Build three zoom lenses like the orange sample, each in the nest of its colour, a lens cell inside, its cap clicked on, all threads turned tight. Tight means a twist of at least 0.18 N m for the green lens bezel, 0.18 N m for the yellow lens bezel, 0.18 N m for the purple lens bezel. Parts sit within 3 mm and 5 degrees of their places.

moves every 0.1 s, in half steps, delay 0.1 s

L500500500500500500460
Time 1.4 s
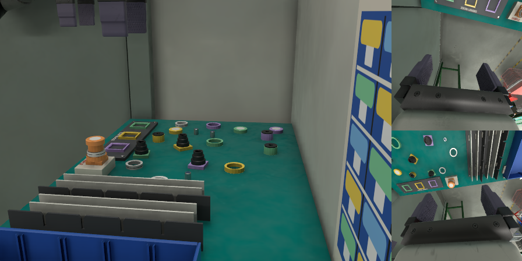C517 R471509416500600500486500401094e412474360 L428508496500600500486500401094e359490530

R494500490 L497508494500498500460e497496505
R484500475 L490520485500496500460e492490514
R469500452 L477542472500492500500e485484524
R453502432 L466562457500486500460e483482527
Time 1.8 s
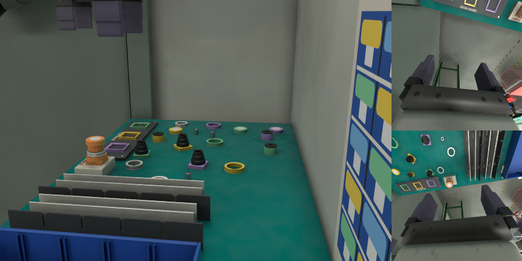C517 R469509413500600500486500401094e410475358 L427510494500600500487500401086e359489531

R441502414 L458576448500480500465e474496506
R438502408e452514399 L455580444498478499500e460516474
R437500405e462488380 L452582441498474499500e447528451
R437500405e460478379 L452582441500472500500
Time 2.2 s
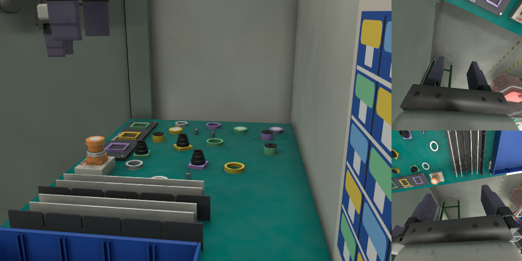C517 R457509395501600500486500401094e401480341 L418526483500600500502500400045e353489532

R437500405e446484392 L454582442500472500500
R436502407 L453582443500474500500
R436502407 L456576447500478500500
R437500405 L461568450500484500500
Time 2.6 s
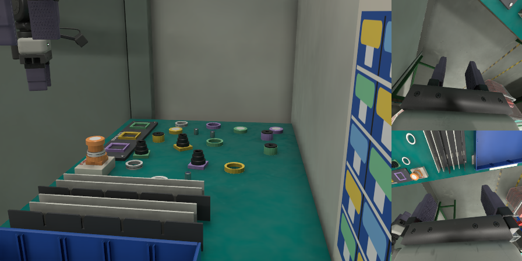C517 R443509375500600500486500401094e391477318 L408544471500600500522500402042e342494520

R442500413 L471552462500488500500
R448500423 L479536475
R460500440 L489520487498496499500
R471500457 L497508496
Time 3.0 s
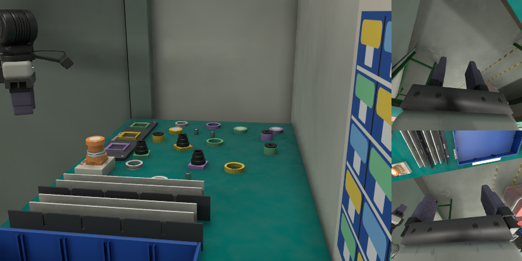C517 R431509358500600500486500401094e376472302 L402554464499600500529500404042e337496511

R484500478
R493500492
hold
hold
hold
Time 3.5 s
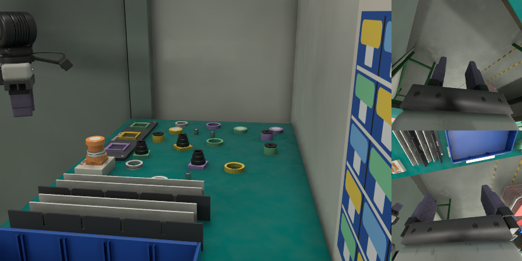C517 R428509353500600500486500401094e370470297 L402554464500600499530499404042e336496510

B504500500
B513500500
B526500500
B539500499
B549500499
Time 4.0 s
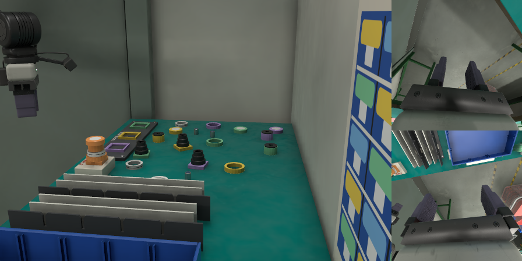C517 R433509353500600500486500401094e375470296 L406554463500600499530500404042e341496510

B558500499
R503500499 B564499499
B567499499
B566500499
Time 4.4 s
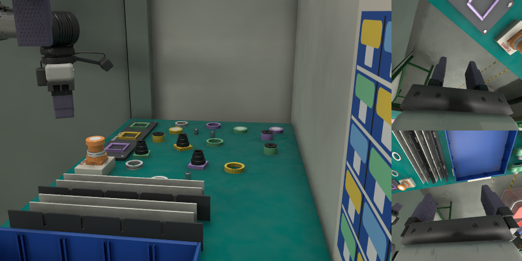C517 R456509349500600500485500401094e397470292 L430554459500600499529500404042e364496506

B563501499
B557500499
B549500499
B538500499
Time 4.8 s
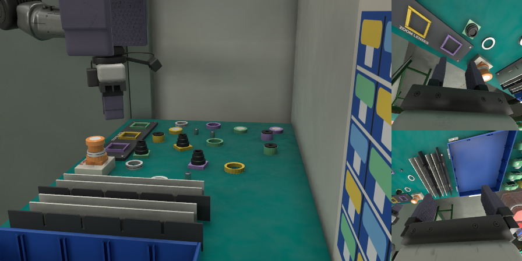C517 R482509345500600500485500401094e423470289 L457554455500600500529500404042e390496503

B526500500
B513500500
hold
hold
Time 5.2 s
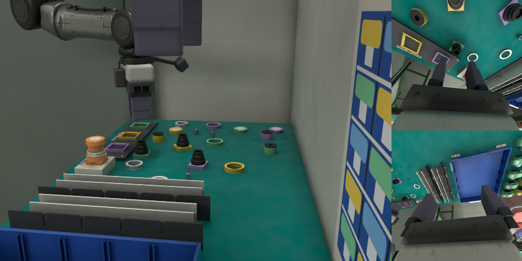C517 R495509343500600500485500401094e435470287 L469554453500600499529499404042e403496501

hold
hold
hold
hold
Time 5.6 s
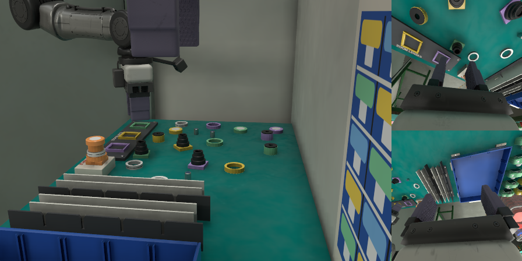C517 R494509343500600500485500401094e435470287 L468554453500600499529499404042e402496501

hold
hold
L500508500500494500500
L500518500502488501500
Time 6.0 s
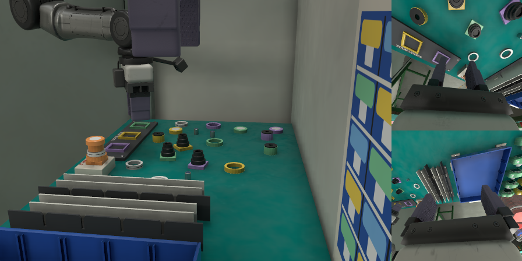C517 R494509343500600500485500401094e435470287 L468554453500600499529499404042e402496501

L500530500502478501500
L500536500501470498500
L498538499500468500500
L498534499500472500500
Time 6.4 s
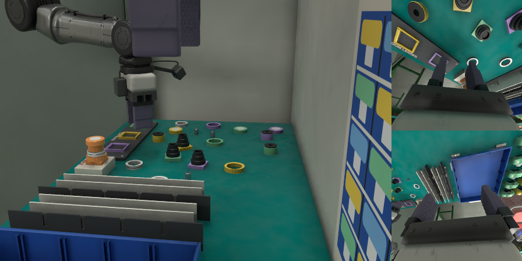C517 R494509343500600500485500401094e435470287 L468560453500600500543500409042e400497496

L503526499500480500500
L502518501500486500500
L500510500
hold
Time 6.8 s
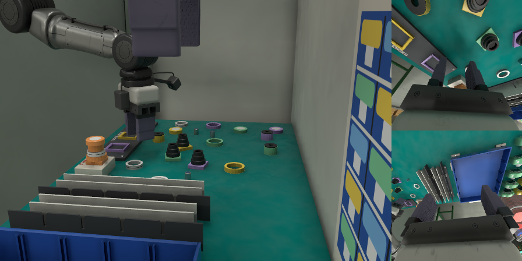C517 R494509343500600500485500401094e435470287 L468565453499600500556500417042e399498491

hold
hold
L513498498
L528496494
L548492487
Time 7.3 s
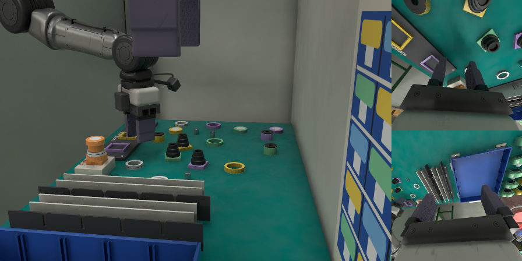C517 R494509343500600500485500401094e435470287 L469566453499600500557500418042e400498491

L561490482
L564492482
L558498485
L540506489
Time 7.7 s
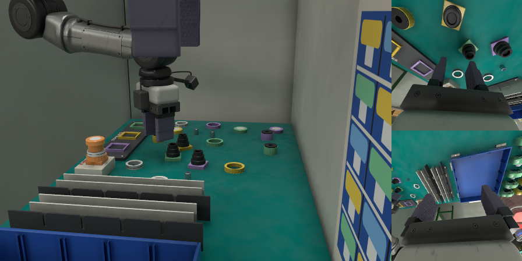C517 R494509343500600500485500401094e435470287 L478564450500600500557500418042e409502487

L522512493
hold
hold
L500500500
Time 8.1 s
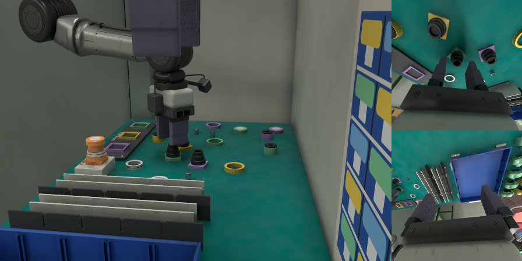C517 R494509343500600500485500401094e435470287 L486566448499600500557500418042e415503484

hold
L500502500
L502512501
L504522502
L502528501
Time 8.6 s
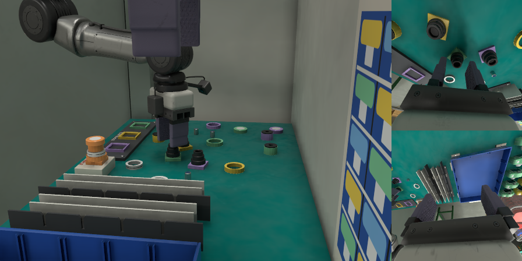C517 R494509343500600500485500401094e435470287 L486568448499600500557500418042e415503484

L500528500
L500524500
L500516500501500498477
L500508500
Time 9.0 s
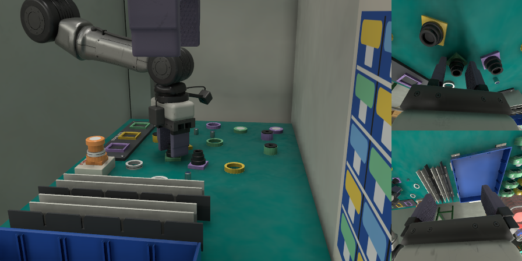C517 R494509343500600500485500401094e435470287 L486573448499600500557500418042e416503483

L500504500
L500502500
hold
hold
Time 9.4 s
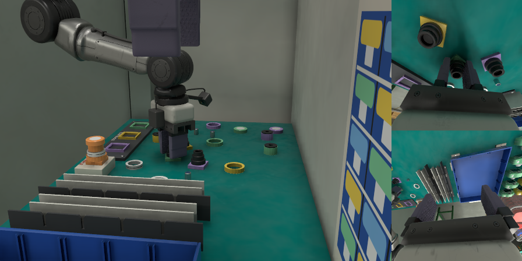C517 R494509343500600500485500401094e435470287 L486574448500600500557500418028e416503483

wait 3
L495484509
L489470521500502500500e487494529
L478468551500506500500
L465474581500508500500
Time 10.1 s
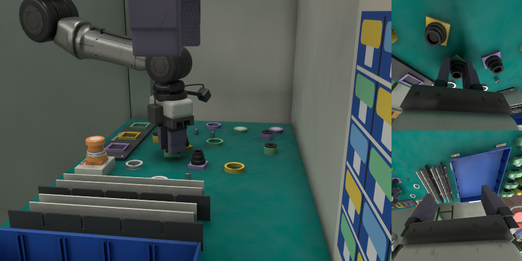C517 R494509343500600500485500401094e435470287 L485571450500600500557500418028e414503485

L454484600499510502500
L452492606499510502500
L453496606500510500500
L453496606500512500500
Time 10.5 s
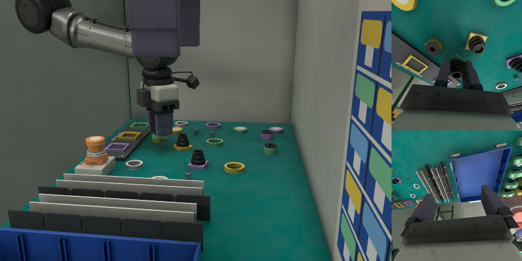C517 R494509343500600500485500401094e435470287 L477567469500600500551500414028e405497501

L451498607500512500500
L454498605500510500500
L457500595500510500500
L463504584500508500500
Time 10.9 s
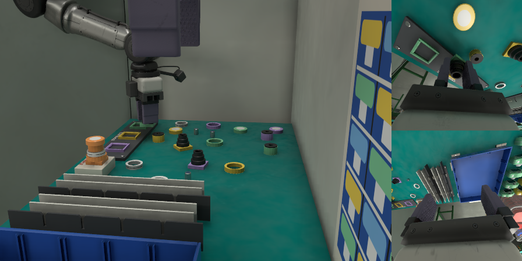C517 R494509343500600500485500401094e435470287 L467566491500600500544500410028e397487517

L473510560500506500500
L483516536
L493512514
hold
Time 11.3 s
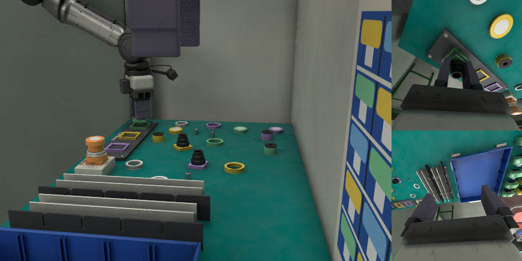C517 R494509343500600500485500401094e435470287 L461568505500600500540500408028e394480525

L500500500
hold
hold
L499504497
L499508497
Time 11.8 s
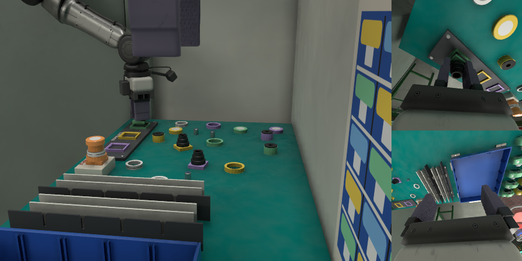C517 R494509343500600500485500401094e435470287 L461569505500600500540500408028e394480525

L499508497
L500506500
L500506500
L502506501
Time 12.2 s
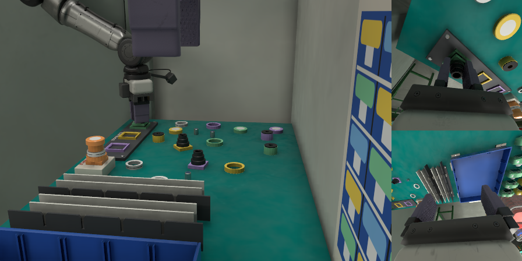C517 R494509343500600500485500401094e435470287 L460570505500600500540500408028e394480525

L502504501500498500500
L501502503500496500500
hold
L497500501
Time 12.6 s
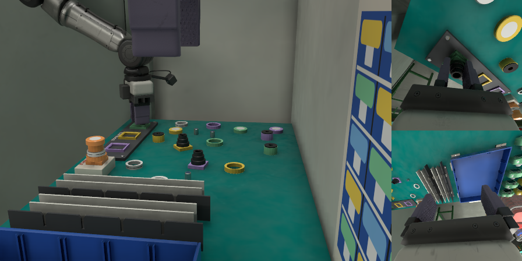C517 R494509343500600500485500401094e435470287 L461571505500600500541500409028e394481524

L497500501500504500500
L498500499500508500500
L501502498
hold
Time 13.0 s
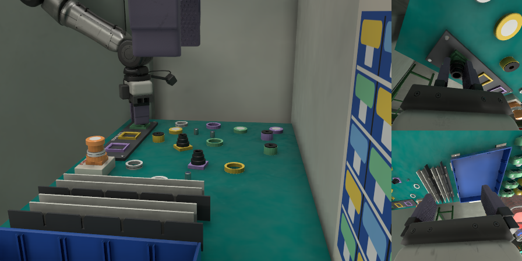C517 R494509343500600500485500401094e435470287 L460571505500600500538500408028e394481524

L501504498
L500506500500498500511
L500504500
L500502500500498500500
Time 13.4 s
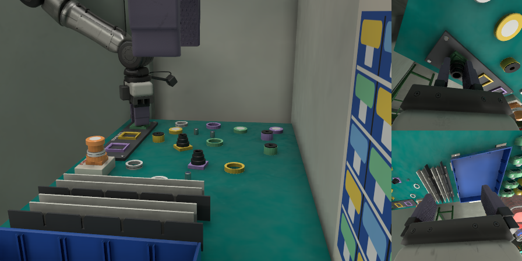C517 R494509343500600500485500401094e435470287 L461572505500600500539500408028e395481524

hold
hold
L500498500
hold
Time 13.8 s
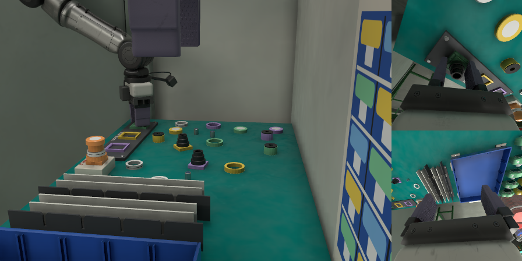C517 R494509343500600500485500401094e435470287 L461572505500600500539500408039e395481524

hold
hold
L500484500
L503464499
L515444492500496500500
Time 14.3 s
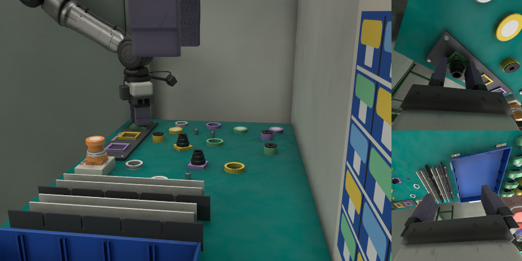C517 R494509343500600500485500401094e435470287 L460572505500600500539500408039e394481524

L533438479500492500514
L559456461500488500500e532522490
L580482447500486500500
L590504441500484500500
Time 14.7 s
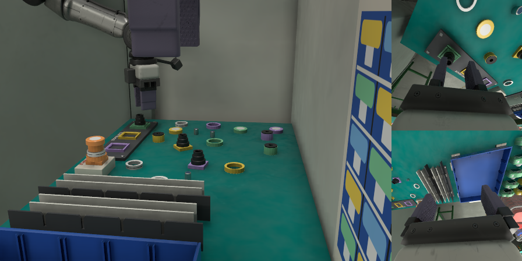C517 R494509343500600500485500401094e435470287 L465560502500600500543500410039e396481525

L591516439500484500500
L587522442500484500500
L587524442500484500500
L587524442500484500500
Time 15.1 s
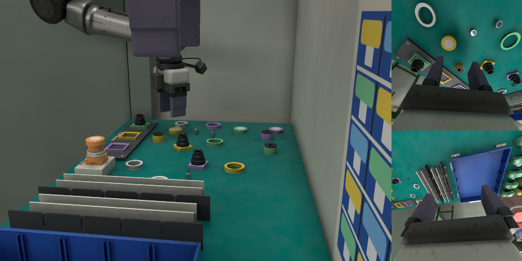C517 R494509343500600500485500401094e435470287 L486562488500600500554500416053e411493514

L586526443500484500500
L576526450500486500500
L564526459501490498500
L543524473501494498500
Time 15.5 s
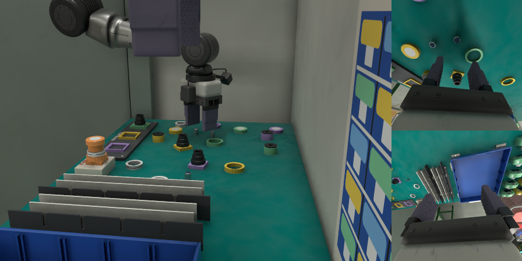C517 R494509343500600500485500401094e435470287 L503568477500600500563500422053e428500500

L522522484500496500500
L507514495
hold
hold
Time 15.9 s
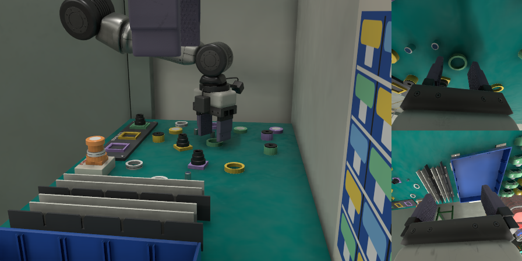C517 R494509343500600500485500401094e435470287 L509572473500600500566500425053e435501494

L500500500
L500502500
L501508498
L501514498
L501516498
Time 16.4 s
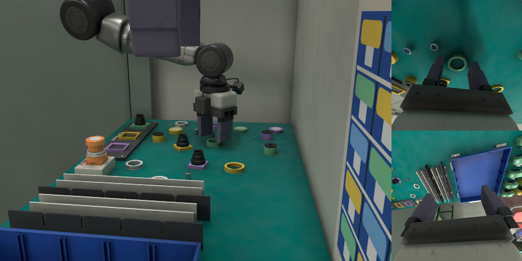C517 R494509343500600500485500401094e435470287 L509573473500600500566500425053e435501494

L500514500500500500477
L500508500
L500504500
L500502500
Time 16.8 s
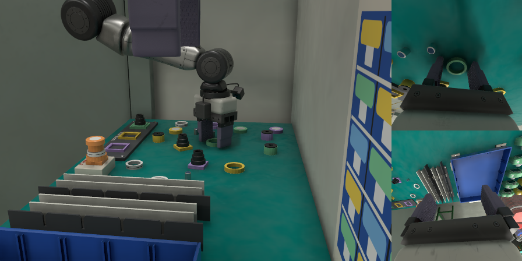C517 R494509343500600500485500401094e435470287 L509576472500600500566500425052e436501493

hold
hold
hold
hold
L493486505
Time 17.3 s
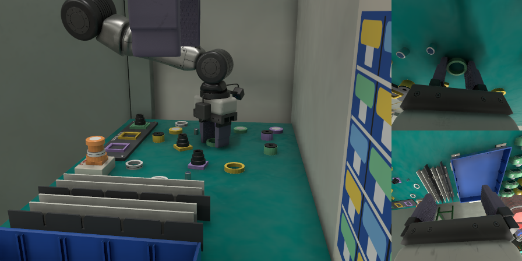C517 R494509343500600500485500401094e435470287 L509576472500600500566500425039e436501493

L480472512
L455468530
L430472547
L414478557
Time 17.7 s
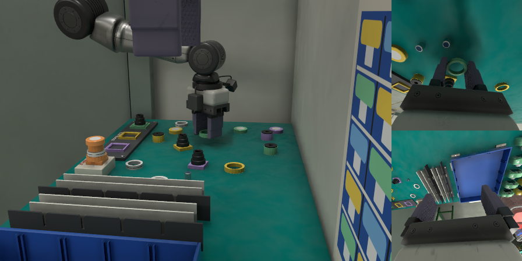C517 R494509343500600500485500401094e435470287 L503571476500600500566500425039e430501496

L408480560e411472562
L407482562
L407482562
L408482560
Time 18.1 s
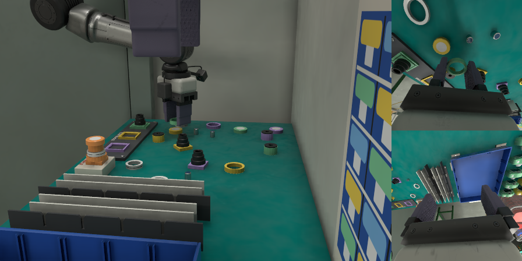C517 R494509343500600500485500401094e435470287 L484566489500600500566500425039e412495509

L409482558
L417486556
L427492550
L449502532
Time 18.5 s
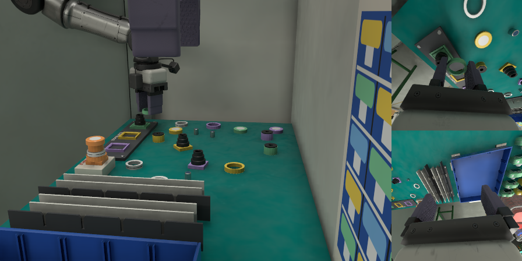C517 R494509343500600500485500401094e435470287 L466563501500600500566500425039e395485518

L470510518
L487510507
hold
hold
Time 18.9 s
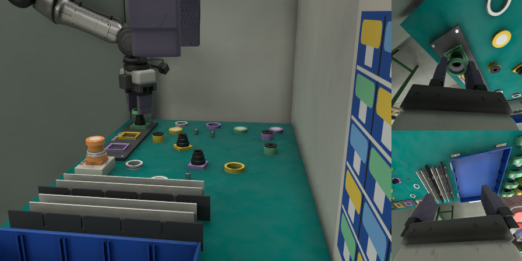C517 R494509343500600500485500401094e435470287 L460564505500600500566500425039e389481520

L500500500
L500502500
L500504500
L500508500
L500510500
L500510500
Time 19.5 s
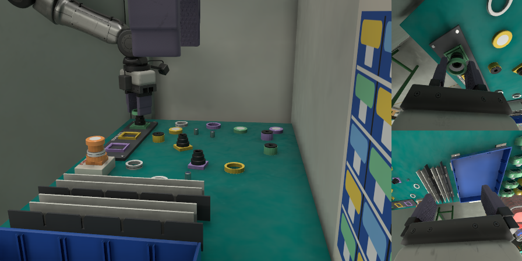C517 R494509343500600500485500401094e435470287 L460565505500600500566500425039e389481520

L500510500
L501512498
L501512498
L500510500
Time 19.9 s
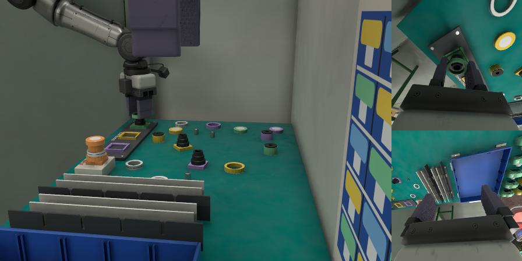C517 R494509343500600500485500401094e435470287 L460567505500600500566500425039e390482519

L499510502
L500510500
L500510500
L500510500
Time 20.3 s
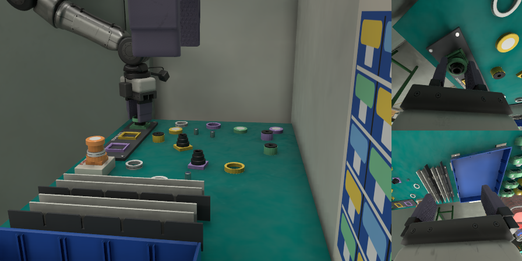C517 R494509343500600500485500401094e435470287 L460569504500600500566500425039e390483518

L500512500
L500510500500500500511
L500506500
hold
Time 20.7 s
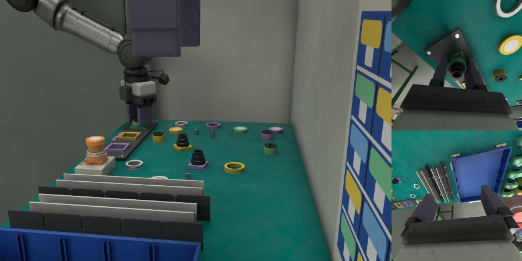C517 R494509343500600500485500401094e435470287 L460572504500600500566500425039e391484518

hold
hold
hold
hold
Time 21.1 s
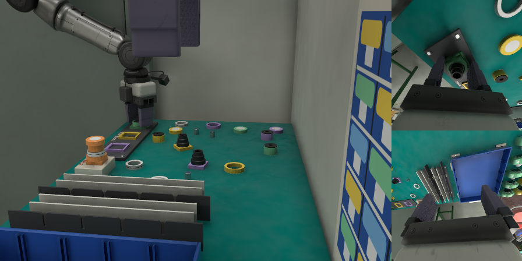C517 R494509343500600500485500401094e435470287 L460572504500600500566500425050e391484518

hold
L500482500
L506464501
L528458510
L557466521500500500497
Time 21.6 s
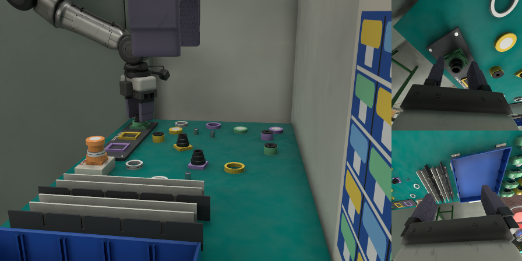C517 R494509343500600500485500401094e435470287 L461567505500600500566500425050e390483519

L585486527
L599508531
L593524529
L577530525
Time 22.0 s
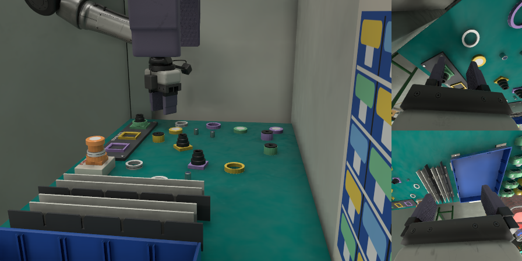C517 R494509343500600500485500401094e435470287 L476565510500600500566500425047e402486521

L550530517
L527528509
L508518502
hold
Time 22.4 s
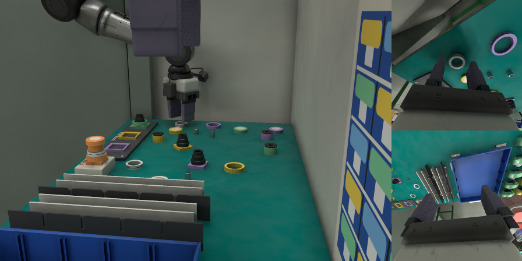C517 R494509343500600500485500401094e435470287 L488572513500600500566500425047e414490520

hold
hold
L500508500
L500516500
L498516499
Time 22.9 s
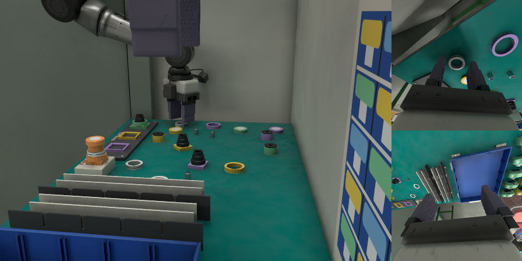C517 R494509343500600500485500401094e435470287 L488573513500600500566500425047e415490519

L498512499500500500478
L500508500
L500506500
hold
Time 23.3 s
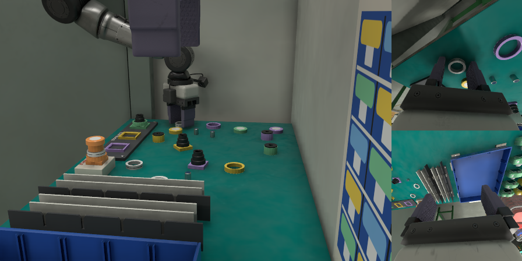C517 R494509343500600500485500401094e435470287 L488575513500600500566500425047e416491518

hold
hold
hold
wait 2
L495486497
